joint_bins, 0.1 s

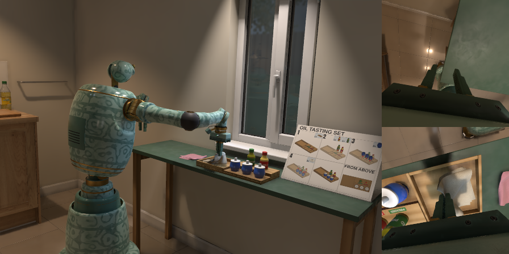R joints 72 83 -60 97 122 -110 -132, 450 -514 859, -1 0 -100, 0 100 0, 3. L joints 91 45 -73 116 129 -125 113, 472 186 890, 0 0 -100, 0 -100 0, 40. Torso joints 215. Base. Camera -967 -1615 1314, 72 67 -17, 69 -73 3

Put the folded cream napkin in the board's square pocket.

123 128 127 122 123 137 118 8 128 128 128 128 128 128 128 93 128 128 128 128
